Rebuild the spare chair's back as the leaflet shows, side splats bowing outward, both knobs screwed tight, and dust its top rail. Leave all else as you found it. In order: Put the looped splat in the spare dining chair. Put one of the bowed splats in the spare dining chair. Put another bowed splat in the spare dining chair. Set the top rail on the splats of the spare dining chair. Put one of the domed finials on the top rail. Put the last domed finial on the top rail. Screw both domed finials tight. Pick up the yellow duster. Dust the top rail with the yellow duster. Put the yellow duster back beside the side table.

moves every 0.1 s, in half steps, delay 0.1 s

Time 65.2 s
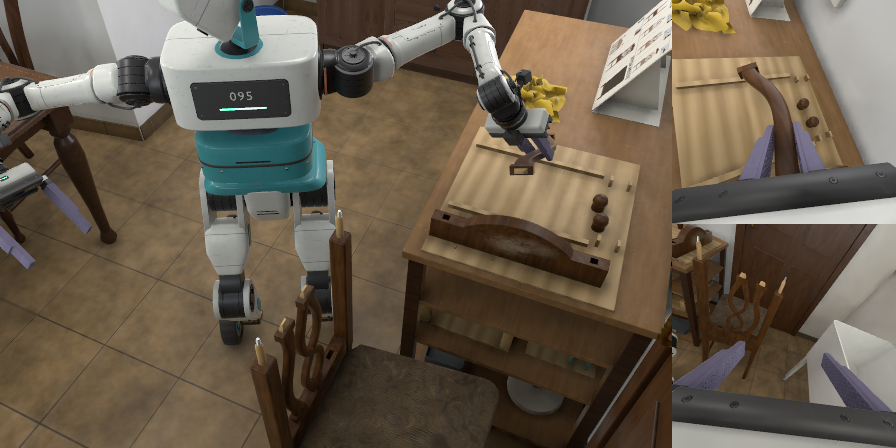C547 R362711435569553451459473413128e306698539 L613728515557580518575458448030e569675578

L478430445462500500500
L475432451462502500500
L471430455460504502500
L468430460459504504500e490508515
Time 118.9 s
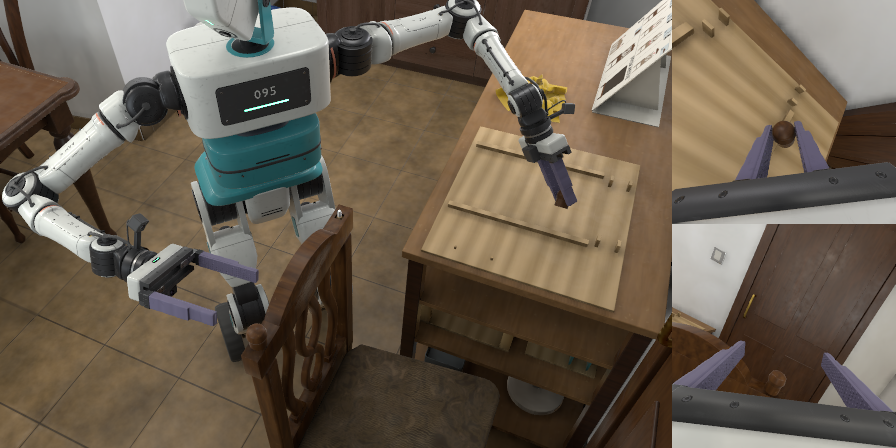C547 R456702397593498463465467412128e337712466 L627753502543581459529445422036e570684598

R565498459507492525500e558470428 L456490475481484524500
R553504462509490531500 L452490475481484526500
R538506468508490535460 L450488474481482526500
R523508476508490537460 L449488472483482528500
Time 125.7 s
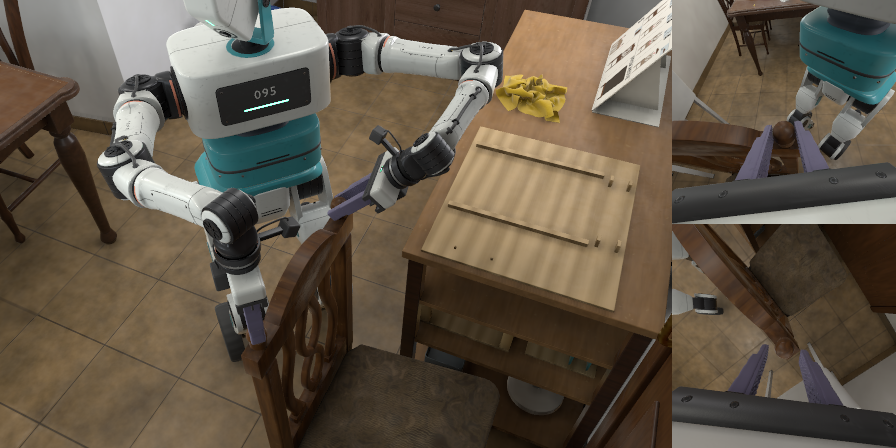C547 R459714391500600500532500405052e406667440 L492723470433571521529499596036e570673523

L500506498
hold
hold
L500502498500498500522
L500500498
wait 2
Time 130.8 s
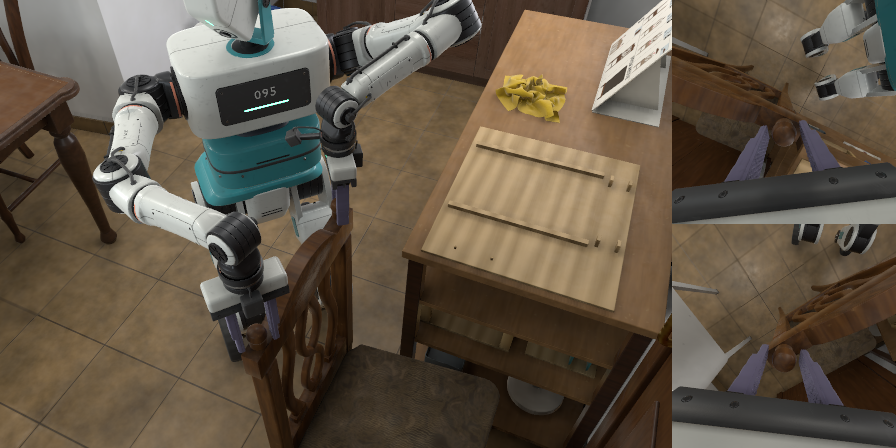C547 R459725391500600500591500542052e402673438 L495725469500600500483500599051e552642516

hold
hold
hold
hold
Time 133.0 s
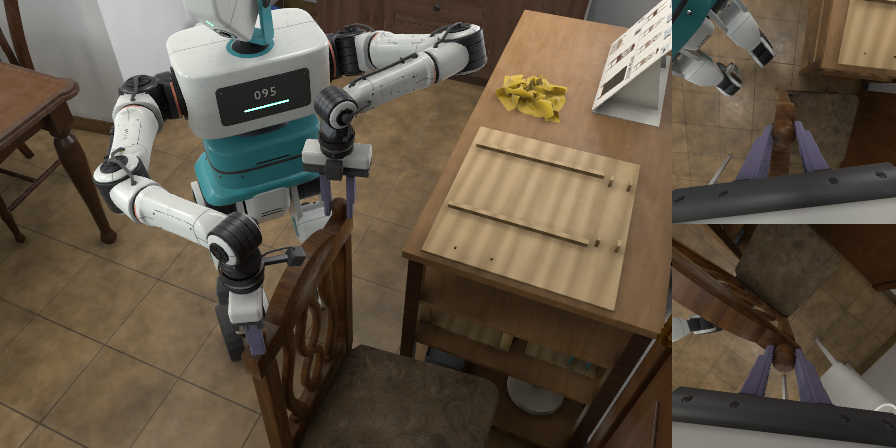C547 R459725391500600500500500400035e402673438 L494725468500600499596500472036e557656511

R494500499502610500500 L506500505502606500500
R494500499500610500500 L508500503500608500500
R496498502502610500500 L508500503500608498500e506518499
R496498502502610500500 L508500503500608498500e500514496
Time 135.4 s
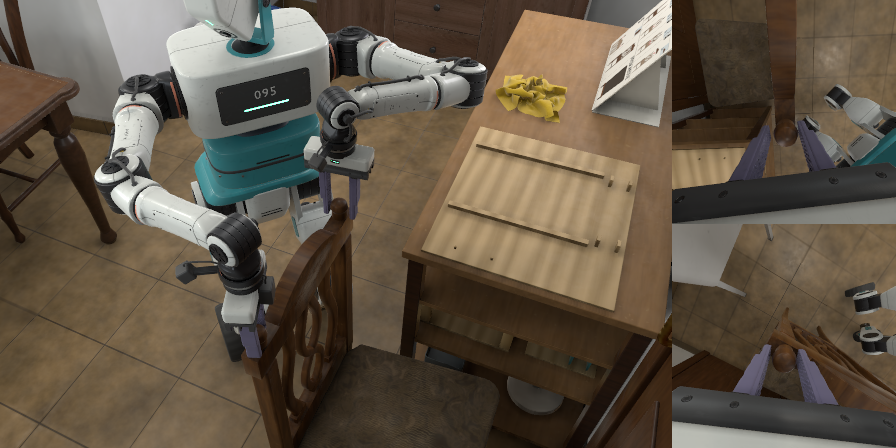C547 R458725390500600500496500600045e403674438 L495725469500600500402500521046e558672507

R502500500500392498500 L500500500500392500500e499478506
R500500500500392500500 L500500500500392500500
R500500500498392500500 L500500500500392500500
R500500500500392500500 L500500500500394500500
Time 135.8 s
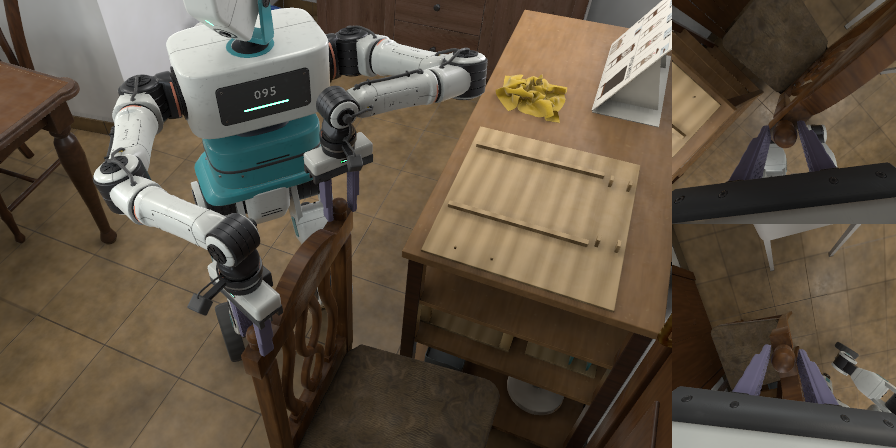C547 R458725391500600500423500564045e403674438 L495725469500600500419500442046e559667508

R500500500500392500500 L500500500500394500500e499480506
R502500500500392500500 L500500500500392500500
R500500500500392500500 L500500500502392500500
R500500500500392500500 L500500500502392500500e497480506
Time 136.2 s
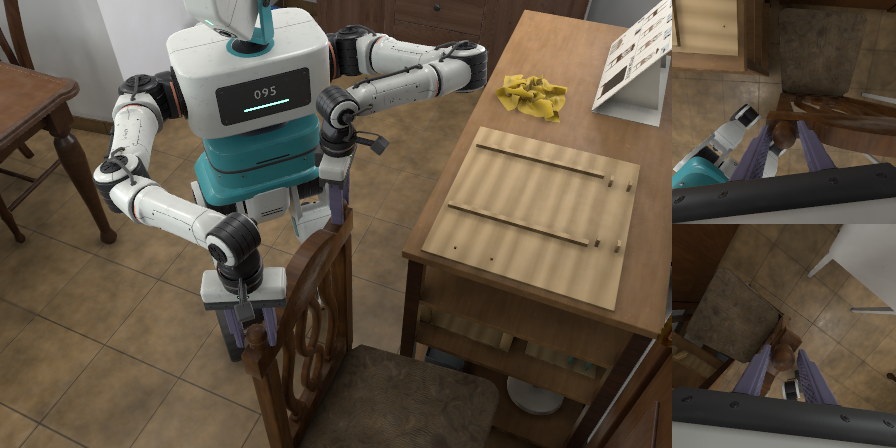C547 R459725391500600500401500485045e403673438 L495725469500600500488500401046e558664509

R500500500500394500500 L500500500500392500500
R500498500500394500500 L500498500500392500500
R500498500500392500500 L500500500500392500500e497478508
R500500500500392500500 L500500500500392500500
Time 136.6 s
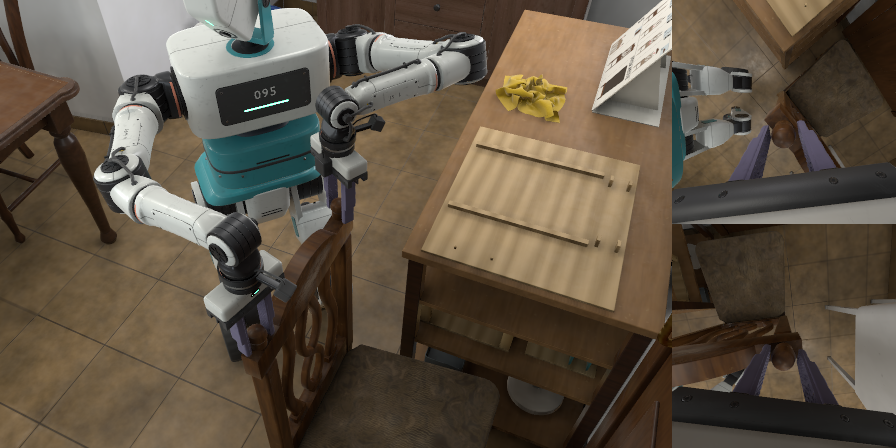C547 R459725391500600500444500417045e403673438 L495725469500600500566500425046e558660510

R500500500500392498500 L500500502500394500500
R500500500500392500500 L500500500500394500500e497478508
R500500500500392500500 L500500500500392500500
R500500500500392500500 L500500500500392502500e493474509
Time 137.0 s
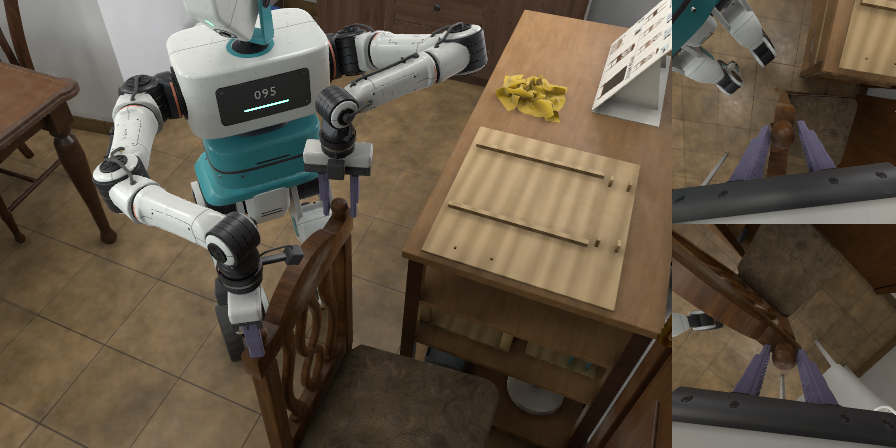C547 R459725391500600500524500403045e402673438 L495725469500600500600500498046e557655512

R500502500500394500500 L500500500500392502500
R500500500500392500500 L500498500500392500500
R500500500500392500500 L500498500500394500500e489474507
R500500500500392500500 L500500500500394500500
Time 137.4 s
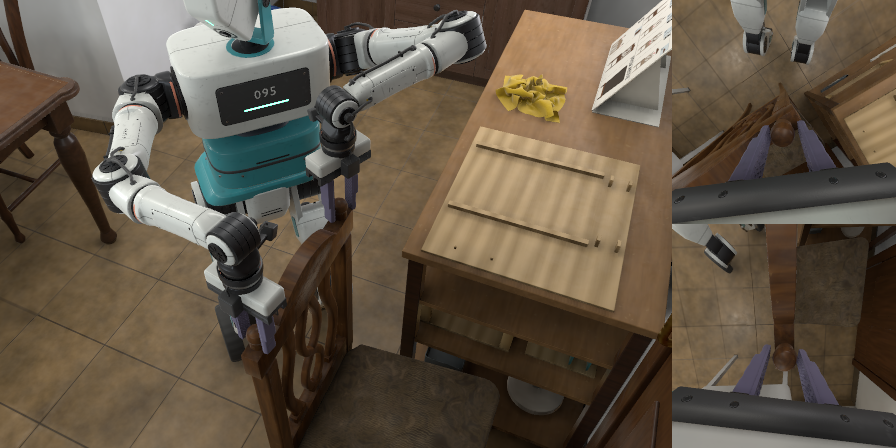C547 R459725391500600500588500453045e402673438 L495725469500600500569500573046e555650514

R500500500500392500500 L498500500500392502500e489474509
R500500500500400500479 L500500500500398502478
R500500500500436500500 L500500500500436500500
R500500500500482500500 L500500500500482500500
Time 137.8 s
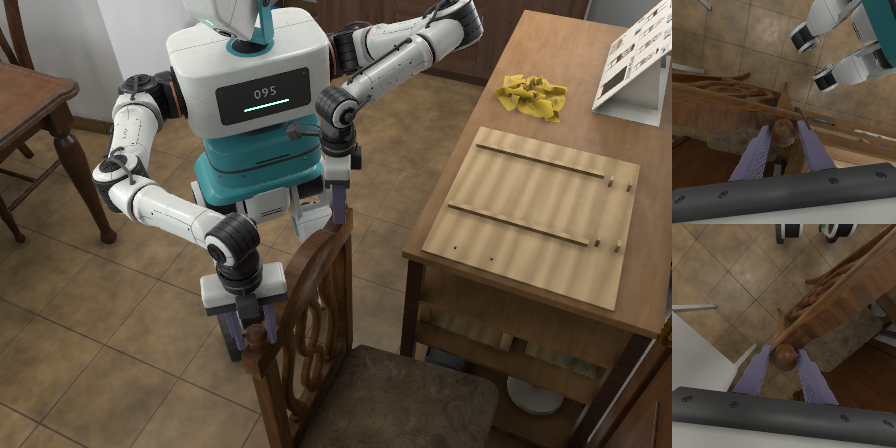C547 R459725391500600500595500531045e402673438 L495725469500600500494500600046e553644516

R500500500500540502500 L500500500500540500500
R500500500500586502500 L500500500500586500500e509518495
R496500498500604502500 L500500500500604500500
R496500498500608502500 L500500500500608500500
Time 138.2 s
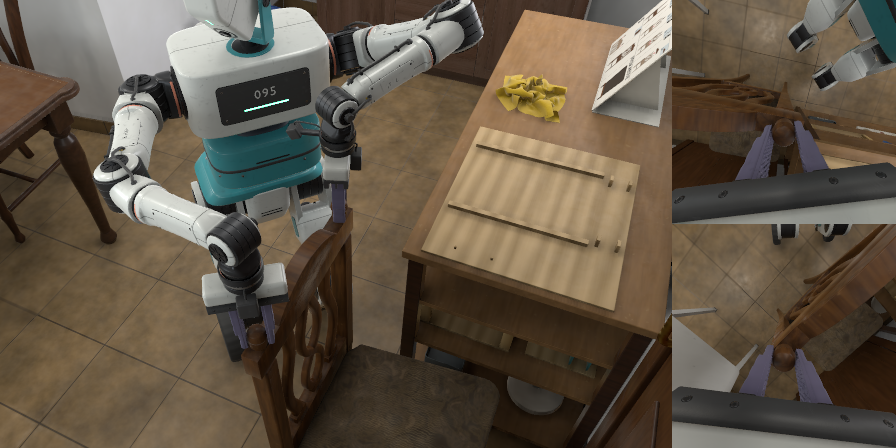C547 R459725391500600500600500509035e402673438 L495725469500600500518500598035e553645515

R496500498500610502500 L500500502500608500500e511526493
R496500498500610502500 L502500502500608500500
R496500498500610502500 L502500502500608500500
R496500498500610502500 L502500502500608500500e509520495
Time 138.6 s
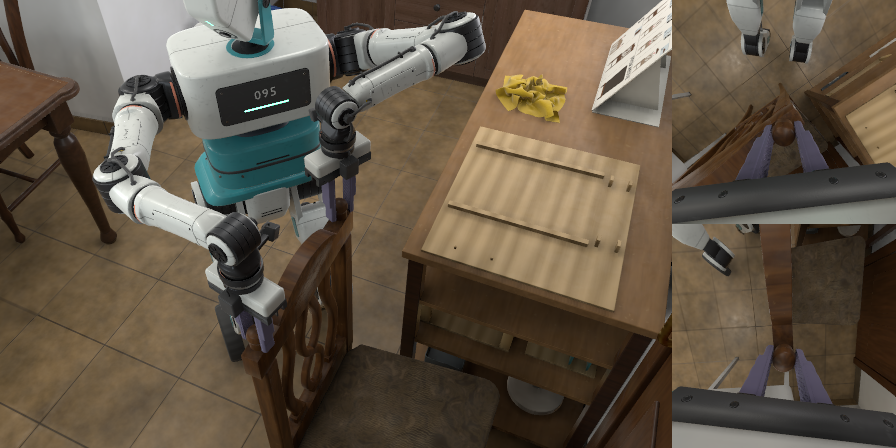C547 R459725391501600500574500433035e402673438 L495725469500600500585500553035e555651513

R494500499500610502500 L504500504500608500500
R494500499500610502500 L504498504500608500500
R494500499502610502500 L504498504500608500500
R496500500502610500500 L506498503500608500500e506520497
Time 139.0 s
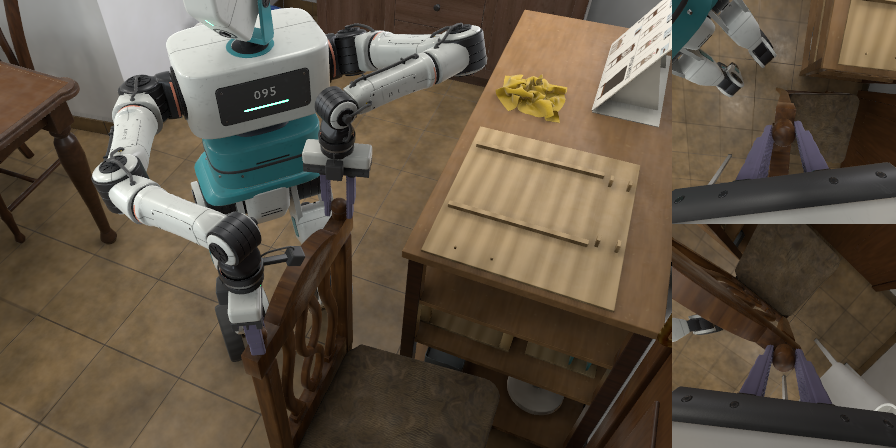C547 R459725391501600499500499400035e402673438 L494725469500600500596500473035e557657511

R496500500502610500500 L506498503500608498500
R496498500502610500500 L506498503500608498500
R496498500502608500500 L508498503500608498500e502516496
R496498502502608500500 L508498501500608498500e504512498
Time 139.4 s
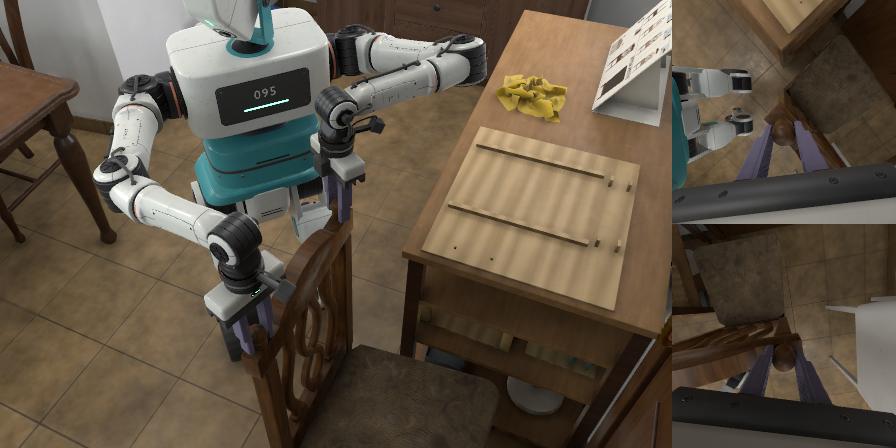C547 R459725390500600499419500441035e403673438 L494725469499600500535500406035e558662509

R496498502502610500500 L508498501500606498500e506516499
R496498502500610498500 L508498501498606498500e504516498
R496498502500610498500 L508498499498608500500e506516501
R498498502502610498500 L508498499498608500500
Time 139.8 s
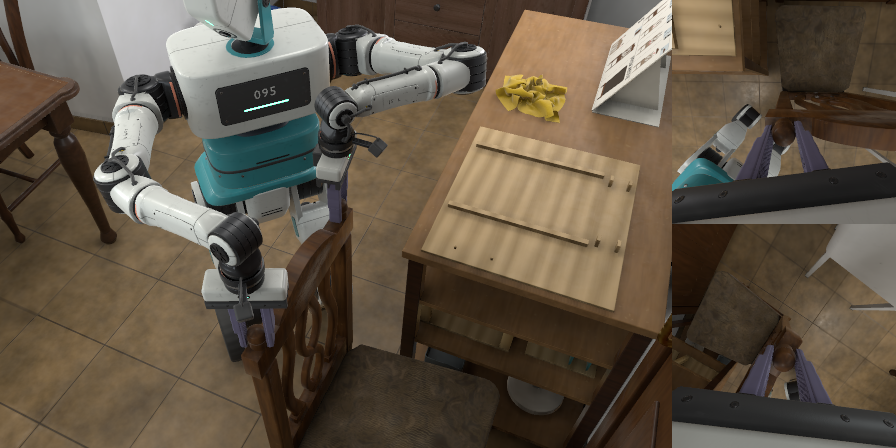C547 R459725390500600499401500510035e403673438 L494725469499600501463500407035e558665509

R498498500500610498500 L508498497498606500500
R498498500500608500500 L506498497498606500500
R498498500500608500500 L506498497496608500500e500512498
R498498500500610500500 L504498496496608500500
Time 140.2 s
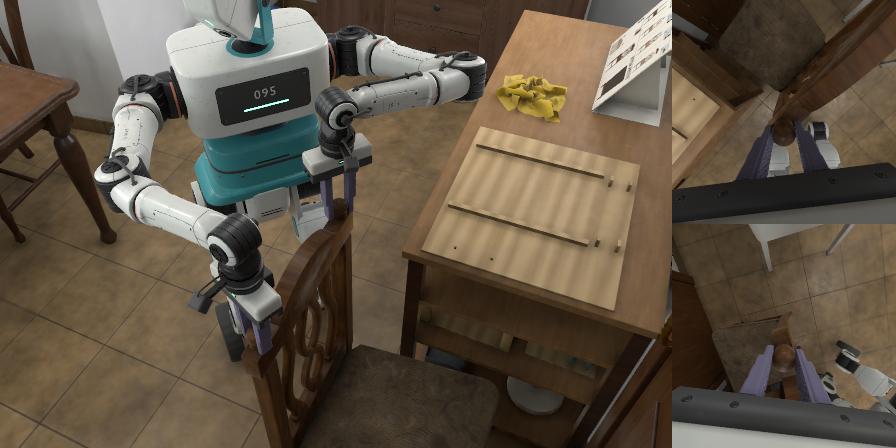C547 R459725391500600500441500581035e403673438 L494725469500600501407500465035e558670507

R498498500500610500500 L504498496498606500500
R498498500500600500500 L504498496500600500500e504510500
R498498500500562500500 L502498496500562500500
hold
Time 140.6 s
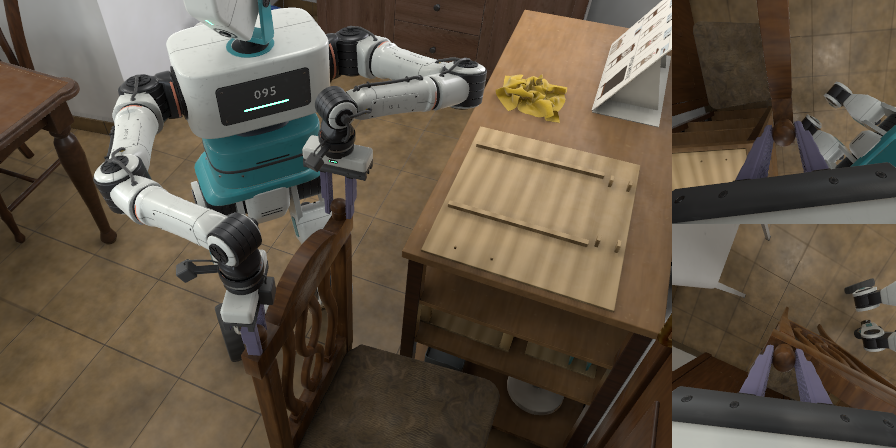C547 R459725391500600500518500598035e403674438 L495725469500600500410500543035e558672507

hold
hold
R498498500500504500510 L502498496500502502510
R498498500500498500500 L502498496500498502500
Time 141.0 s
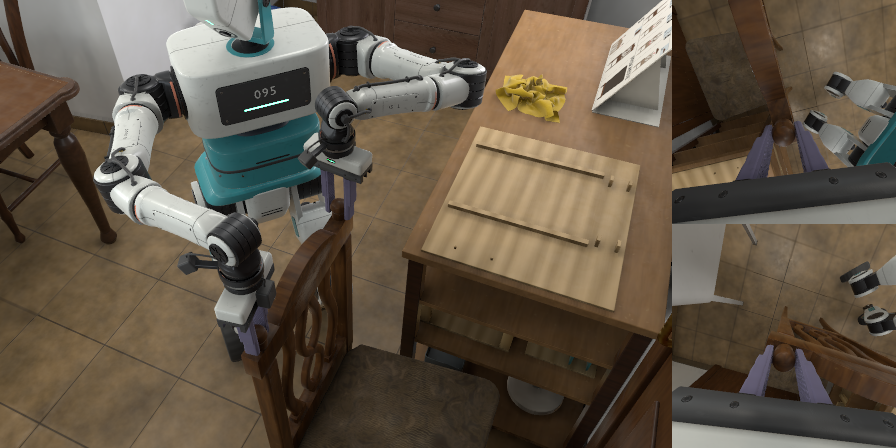C547 R459725391500600500527500596035e403674438 L495725469500600500414500551035e558672507

R498498500500458500500 L502498496500458500500
R500498498500414500500 L502498496500412500500
R502500498500394500500 L502498496500392500500e500484504
R502500500500392500500 L502498496500390500500
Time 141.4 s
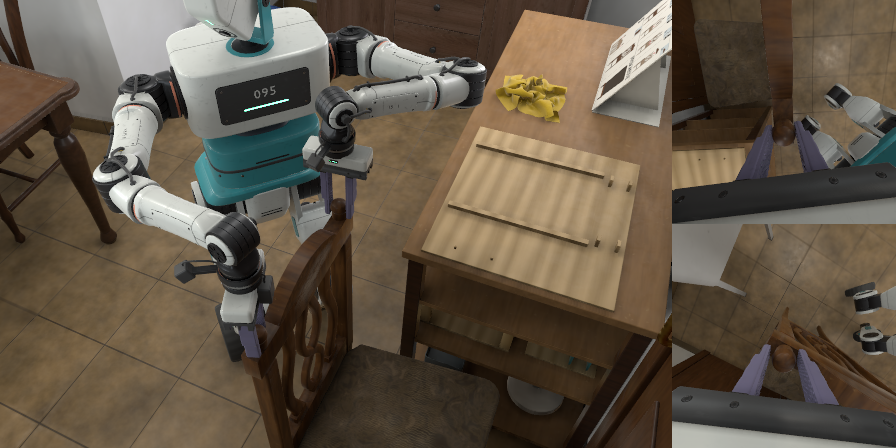C547 R458725391500600500496500600045e403673438 L495725469500600500403500523035e558672507

R500500500500392500500 L504498496500388500500
R500500500500392500500 L504498496500388500500e499480506
R500502500500392500500 L504498496500388500500
R500500500500392500500 L500498500500390500500
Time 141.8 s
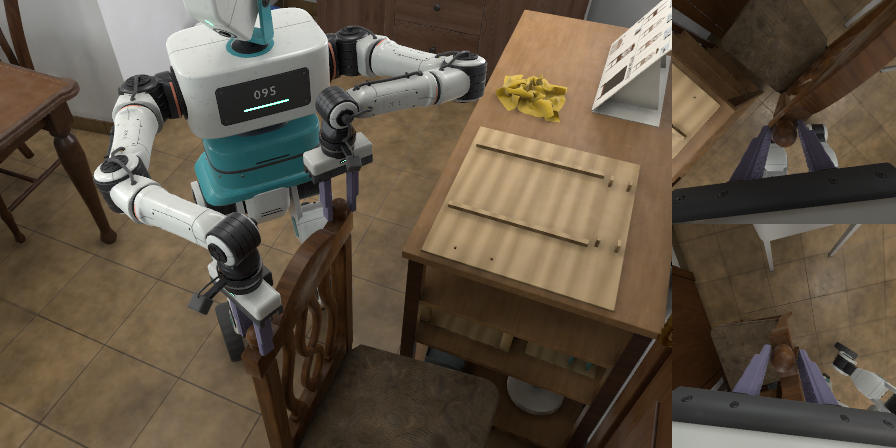C547 R459725391500600500423500564045e403673438 L495725469500600500418500443045e558668508

R500500500500392500500 L500500500500392500500e499480506
R500500500500392500500 L500500500500394500500
R500500500500394498500 L500500500500394500500
R500500500500394498500 L500500500500392500500e497480506
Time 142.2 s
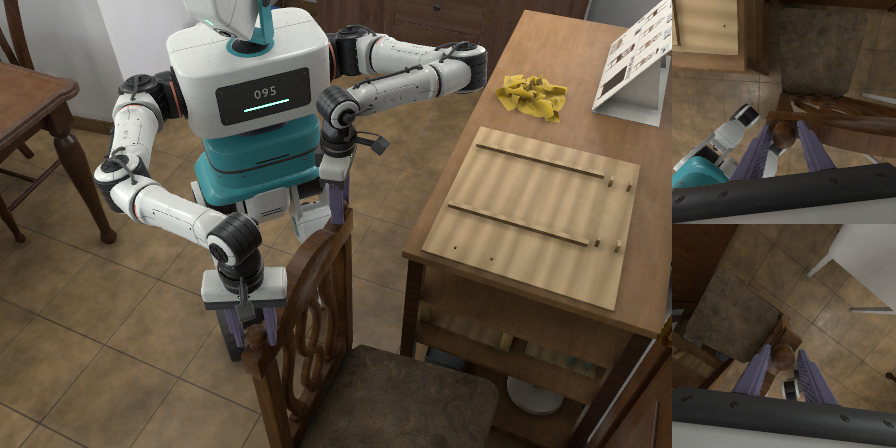C547 R459725391500600500401500485045e403673438 L495725469500600500488500401045e558664509

R500500500500392500500 L500500500502392500500
R500500500500392500500 L500500500500392500500
R500500498500392500500 L500500500500392500500e497478508
R500500498498392500500 L500500500500392500500
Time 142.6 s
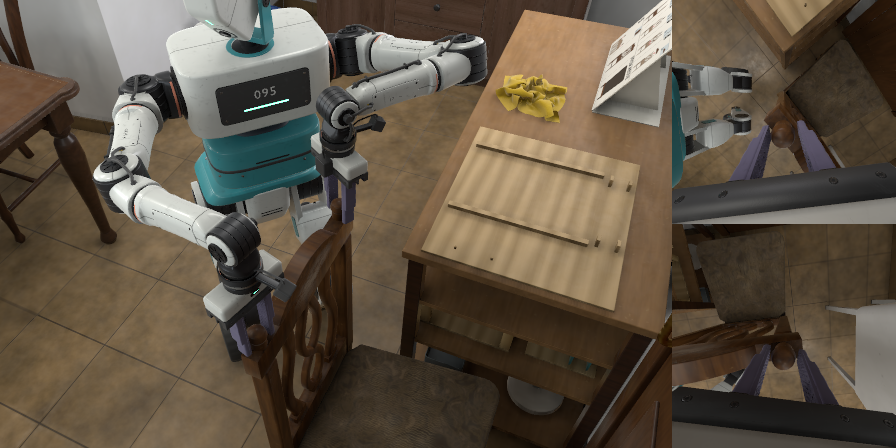C547 R459725391500600500444500417045e403673438 L495725469500600500566500425045e558660510

R500500500498392500500 L498498500500392500500
R500500500500392500500 L500500502500394500500e495476508
R500500500502392500500 L500500500500394502500
R500500502500392500500 L500500500500392502500
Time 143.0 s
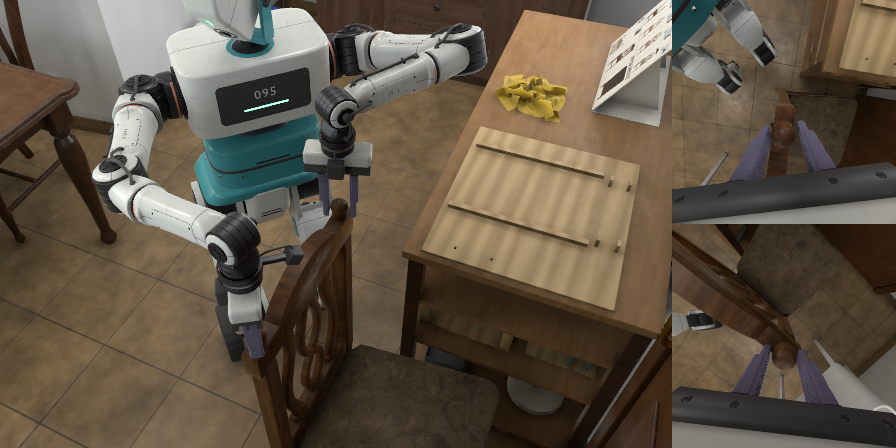C547 R458725390500600500524500403045e402673438 L495725469501600500600499498045e557655512

R500500500500394500500 L500500500502392500500e491474507
R500500500500394500500 L500500500502392500500
R500500500500392500500 L500498500500392500500
R500500500500392500500 L500500500500392500500e489470511
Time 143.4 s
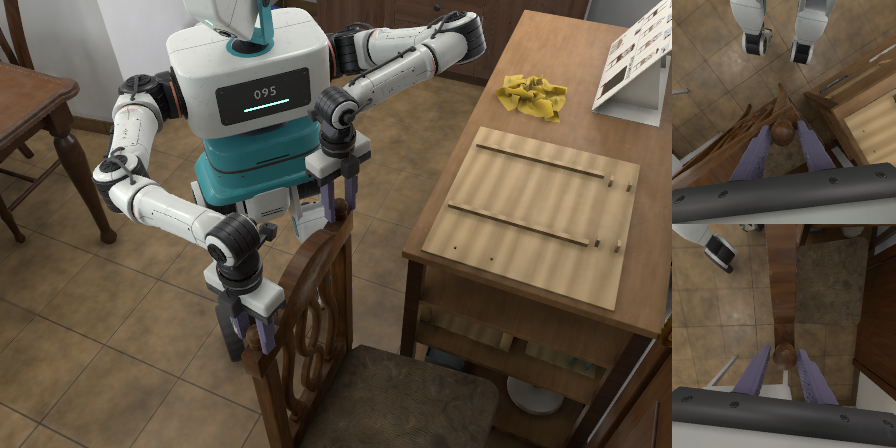C547 R458725391500600500588500452045e402673438 L495725469500600500569500573045e555650513

R500500500500392500500 L500500500500394500500
R500500500500400500479 L500498500500400500479
R500500500500436500500 L500500500500436500500
R500500500500480500500 L500500500500482500500
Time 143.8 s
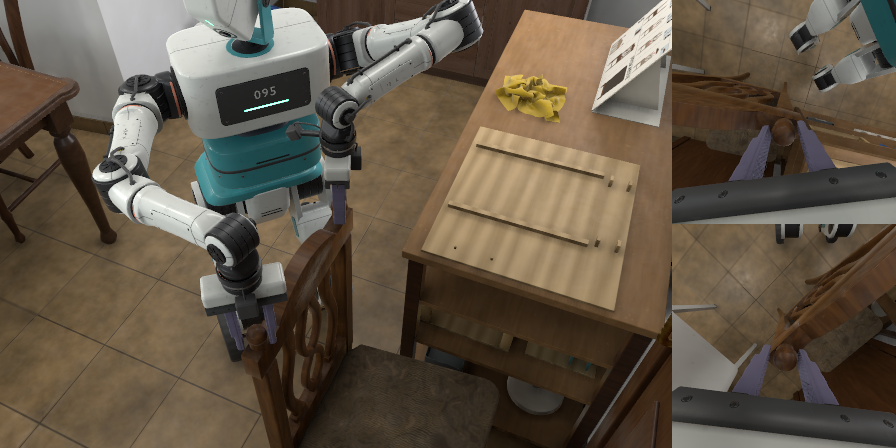C547 R458725391500600500595500531045e402673438 L495725469500600500495500600045e553644515

R500500500500538500500 L500500500500540500500
R500500500500586502500 L500500500500586500500e511520495
R496498498500606502500 L500500500500604500500
R496498498500610502500 L500500500500608500500
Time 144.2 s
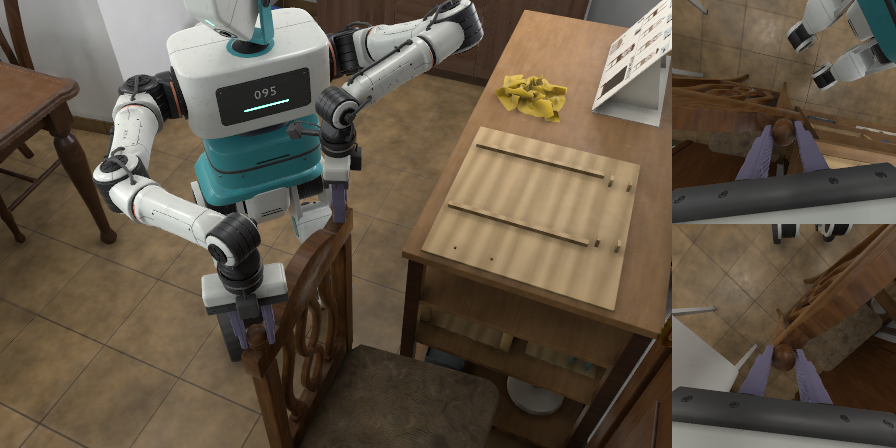C547 R459725391501600500600499510036e402673438 L495725469500600500518500598036e553646515

R496498498500612502500 L500500502500608502500e513524493
R496498498500612502500 L500500502500608502500
R496498498500610502500 L502500502500608500500
R496498498500610502500 L502500504500608500500e510524497
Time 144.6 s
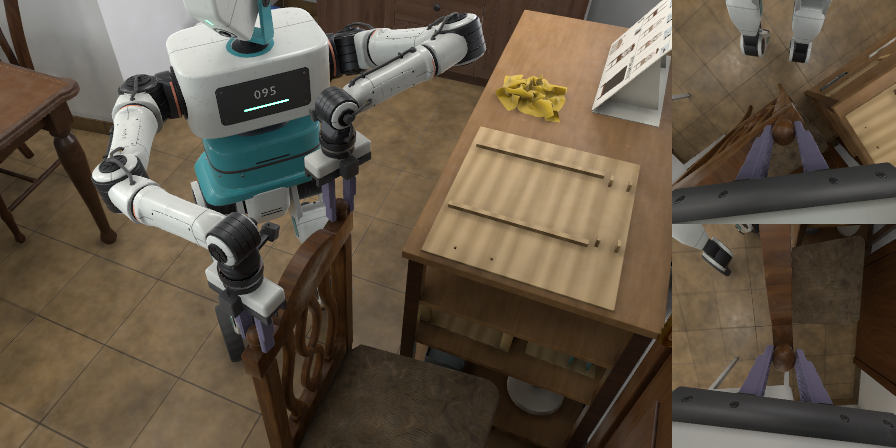C547 R459725391501600500574499433036e402673438 L495725469500600500585500553035e555652513

R494498499502610502500 L502500504500608500500
R494498499502610502500 L504500504500608500500
R494498499502610502500 L504500504500608500500e510520499
R496498500502610500500 L506500505500608500500
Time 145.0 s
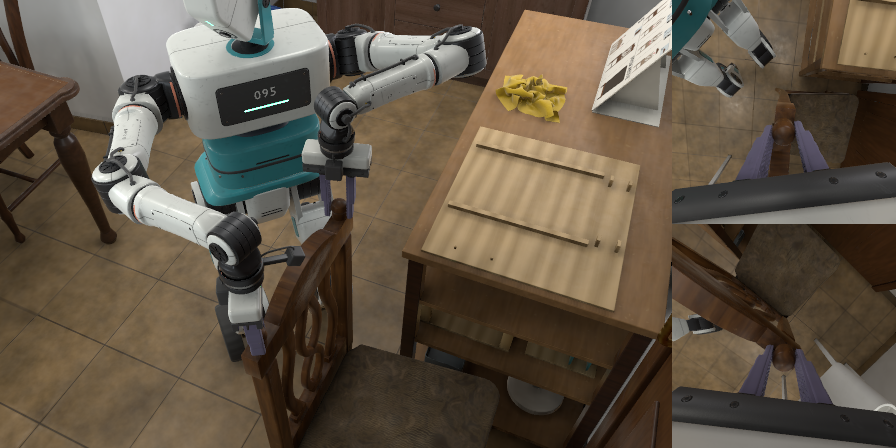C547 R459725391501600499500499400036e402673438 L494725468500600500596500473035e557657511

R496498500502610500500 L506500505502608500500
R496498500502612500500 L508500503502606498500e504518496
R496498500502612500500 L508500503500606498500e504514498
R496498502502610500500 L508500503500608498500e502516496
